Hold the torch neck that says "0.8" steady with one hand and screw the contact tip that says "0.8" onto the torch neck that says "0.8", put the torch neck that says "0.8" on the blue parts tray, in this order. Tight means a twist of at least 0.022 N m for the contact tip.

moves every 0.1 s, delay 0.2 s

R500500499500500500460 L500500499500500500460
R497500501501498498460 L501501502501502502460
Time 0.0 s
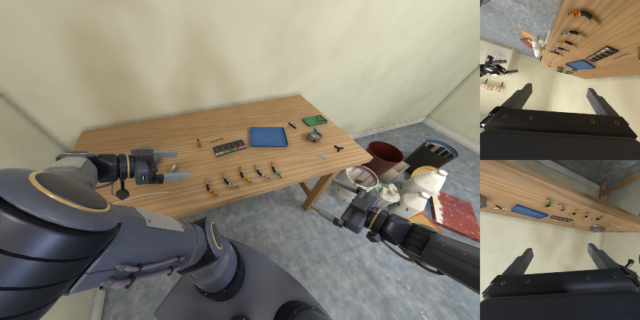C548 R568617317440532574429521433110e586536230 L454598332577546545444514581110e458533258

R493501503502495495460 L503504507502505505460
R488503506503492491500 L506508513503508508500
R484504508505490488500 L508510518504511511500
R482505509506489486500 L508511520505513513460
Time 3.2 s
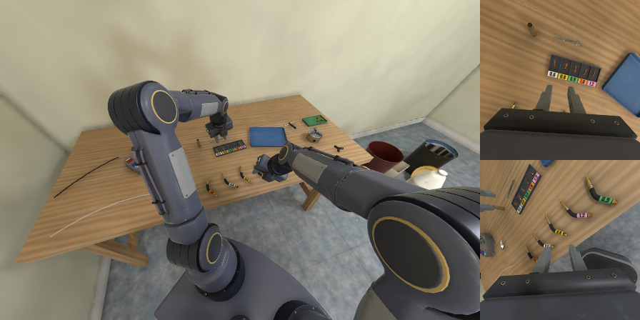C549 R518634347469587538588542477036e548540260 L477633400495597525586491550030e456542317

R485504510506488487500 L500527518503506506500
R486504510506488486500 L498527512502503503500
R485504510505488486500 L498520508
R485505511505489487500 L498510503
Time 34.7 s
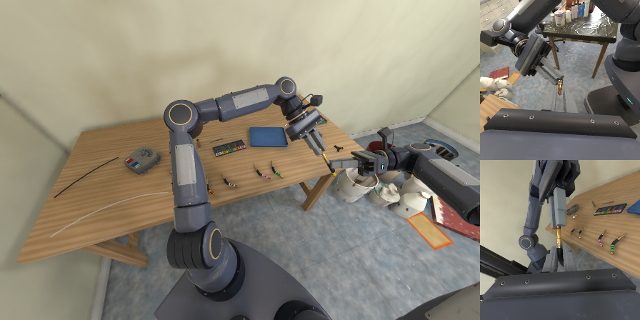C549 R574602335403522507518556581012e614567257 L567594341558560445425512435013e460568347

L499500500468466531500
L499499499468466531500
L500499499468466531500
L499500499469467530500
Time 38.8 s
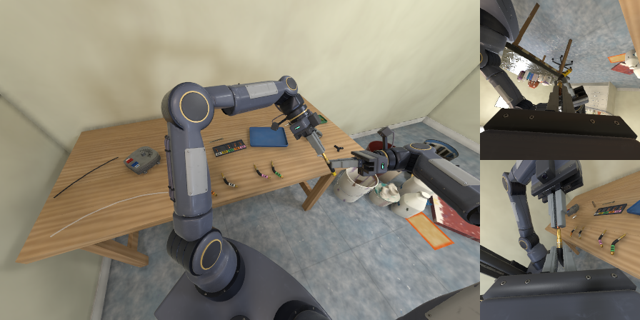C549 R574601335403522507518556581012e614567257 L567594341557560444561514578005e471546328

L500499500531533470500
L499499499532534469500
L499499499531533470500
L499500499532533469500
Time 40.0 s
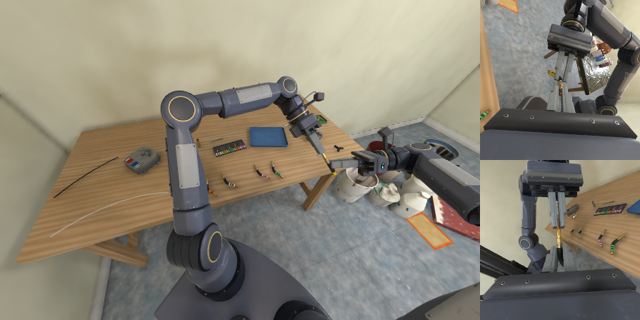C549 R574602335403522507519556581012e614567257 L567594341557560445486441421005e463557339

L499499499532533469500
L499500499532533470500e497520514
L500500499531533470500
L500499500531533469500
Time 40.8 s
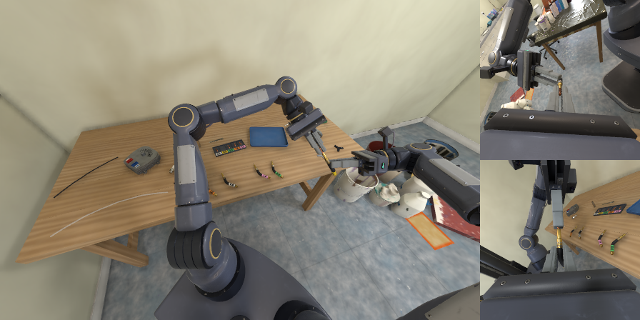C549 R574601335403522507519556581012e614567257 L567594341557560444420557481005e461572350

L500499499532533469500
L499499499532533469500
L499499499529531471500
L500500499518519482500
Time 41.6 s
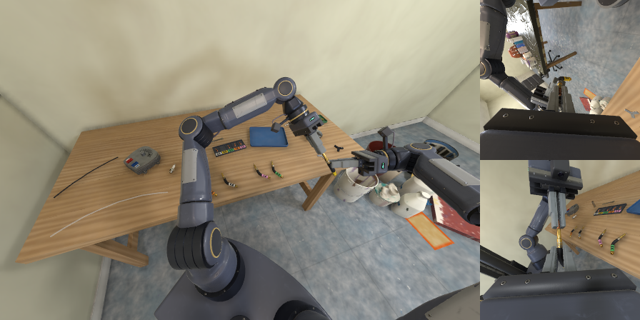C549 R574601335403522507519556581012e614567256 L567594341557560444492572569005e463587356

L499499499500500500508
hold
hold
hold
hold
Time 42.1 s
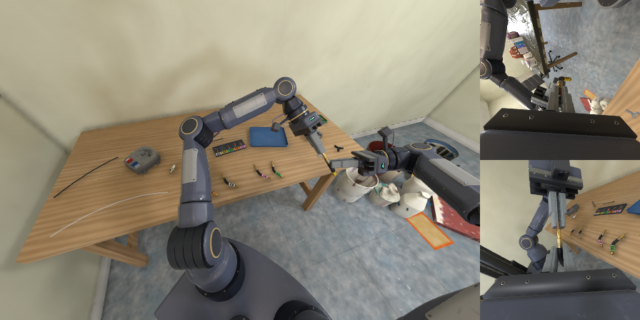C549 R574601335403522507518556581012e614567257 L567594341557560444492572569011e463587356

L500499499498498502500
L500500499487486513500
L500500499476473524500
L499499498470468529500
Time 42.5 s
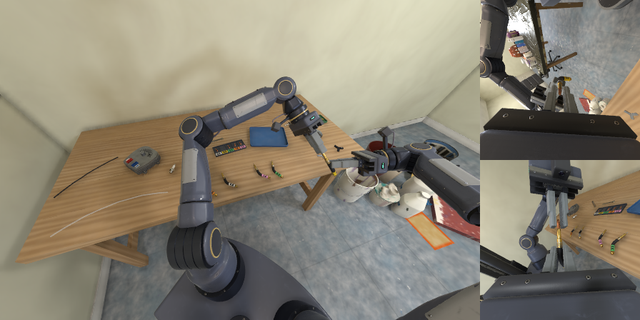C549 R574601334403522507518556581012e614567256 L567594341557560444487574566013e463587356

L499499499469467530500e497482492
L499499499468466531500
L500499499469467531500
L500499499469467530500
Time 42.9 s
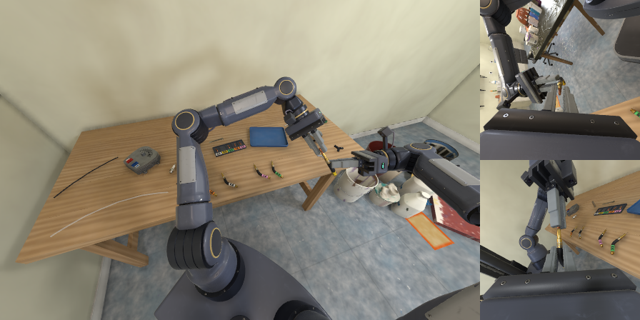C549 R574601335403522507518556581012e614567257 L567594341558560445433574511013e461579353

L500499499468466531500
L499500499469467531500
L499499499469467530500
L499499499469467530500
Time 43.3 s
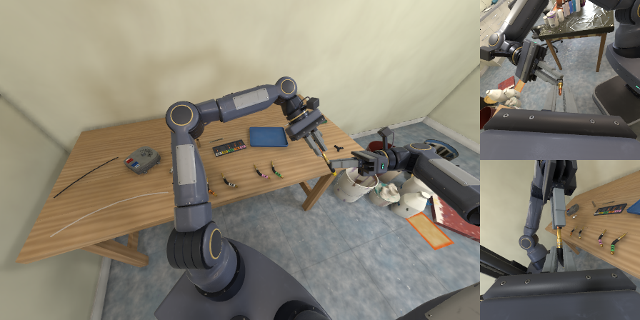C549 R574602335403522507518556581012e614567257 L568594341557560445420527446013e460569348

L499499499469467530500
L500499499469467530500
L500500499469467530500
L499500499468466531500
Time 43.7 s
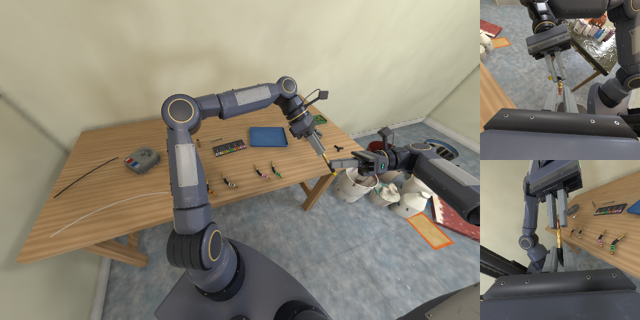C549 R574601335403522507518556581012e614567257 L567594341558560445458464417013e461561342

L499499499469467531500
L499499499469467531500e507492493
L500499499469467530500
L499500499468467530500
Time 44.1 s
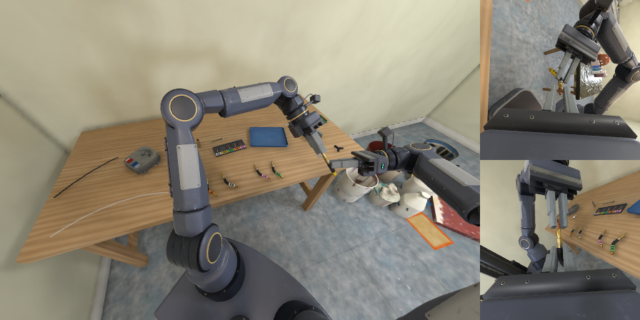C549 R574601335403522507518556581012e614567257 L567594341557561445523424440013e464555337

L499499499468466531500
L499499499469467530500
L500499499469467530500
L500500499469466531500
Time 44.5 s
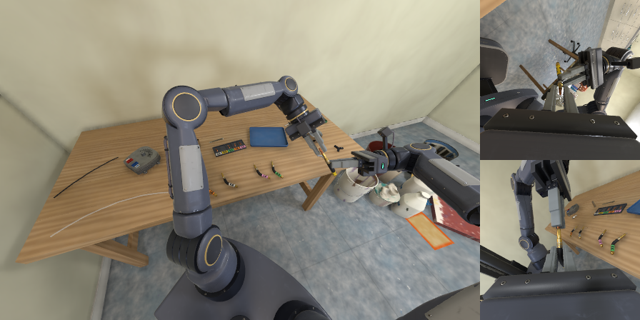C549 R574601335403522507518556581012e614567257 L567594341557561445574432502013e467551333

L499500499469467530500
L499500498469467530500
L499499499469467530500
L500499499469467530500
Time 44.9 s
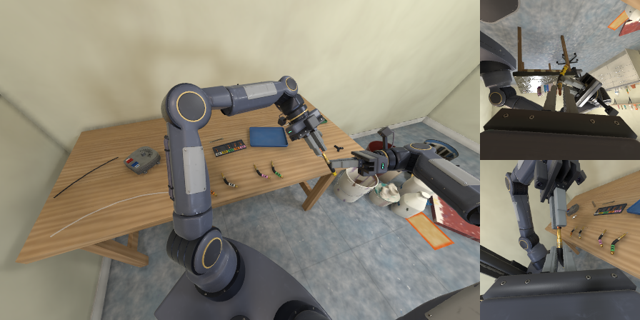C549 R574601335403522507518556581012e614567257 L567594341557560444577485563013e469548330

L500499499469467530500
L499499499469467530500
L499499499469467530500
L499500499468466531500e505498497
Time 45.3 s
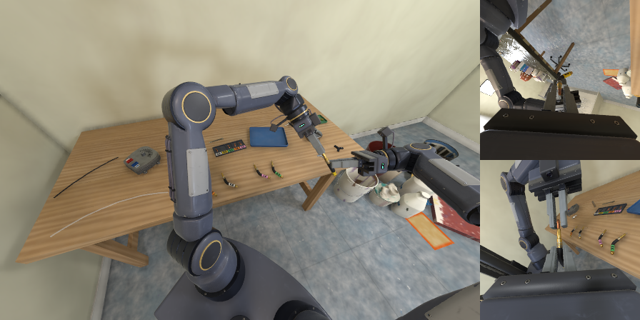C549 R574601335403522507518556581012e614567257 L567594341557560444531547583013e472546327

L500500499471469528500
L499499499482480518500
L499499499494494506500
L499499500499499501500
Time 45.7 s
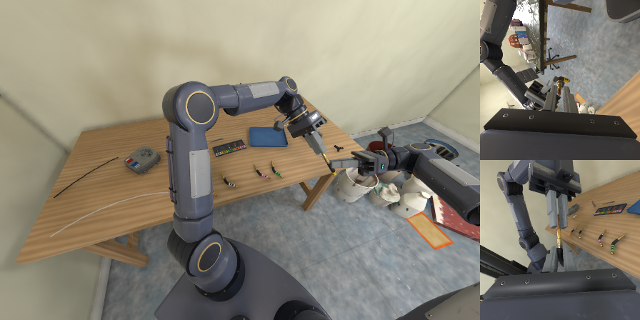C549 R574602335403522507518556581012e614567257 L568594341558560444470579554013e474544324

hold
hold
L500500498501500500487
hold
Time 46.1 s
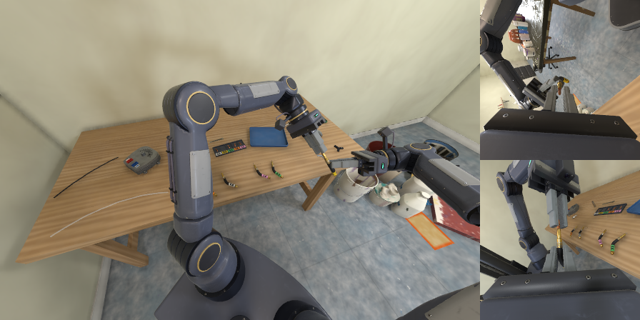C549 R574602335403522507518556581012e614567257 L567594341557560444467579551013e474544324

L499499499
hold
hold
hold
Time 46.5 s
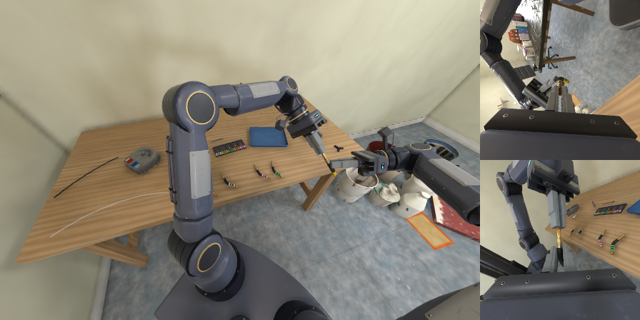C549 R574601335403522507518556581012e614567257 L567594341557561445466579552005e474544324

L499499499502503498500
L499499499513514487500
L499500499525526476500
L499499499530532471500
L499499499532534470500
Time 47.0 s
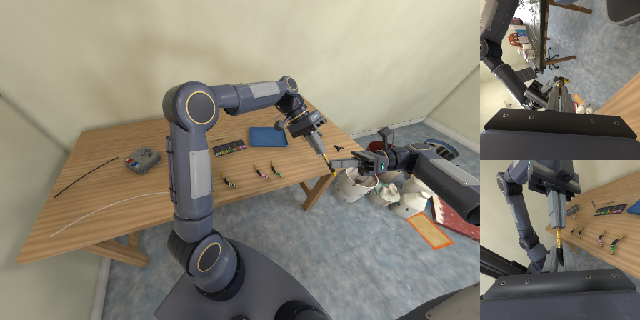C549 R574601335403522507518556581012e614567257 L567594341557560445478577560005e474544324

L499499499532534469500
L499500499532534469500
L499500499531534470500
L499500499532534469500e494508511
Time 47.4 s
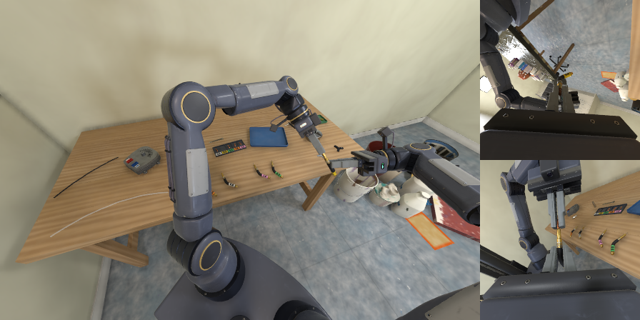C549 R574601335403522507518556581012e614567257 L567594341557561445541537583005e472546327

L499499500531533470500
L499499500532533470500
L500499499532534469500
L500500499532534469500
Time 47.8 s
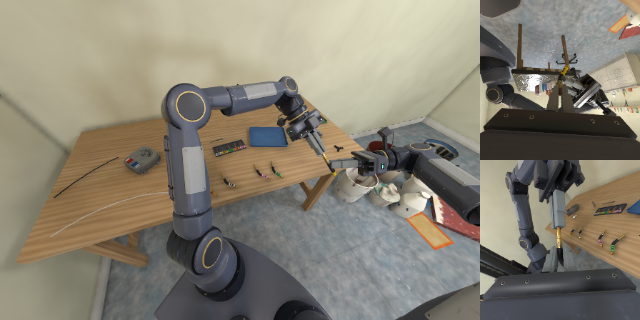C549 R574602335403522507518556581012e614567257 L567594341557561444580474554005e469549330

L499500499532533469500
L499499499532533469500
L499499499532534469500
L500499499531534470500e495513513
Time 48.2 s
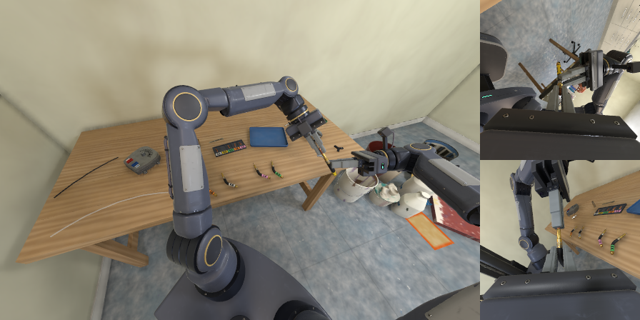C549 R574602335403522507519556581012e614567257 L568594341557561445572431498005e466551333

L500500499532534469500
L500499499532534469500
L499499499531533470500
L499499499531533469500
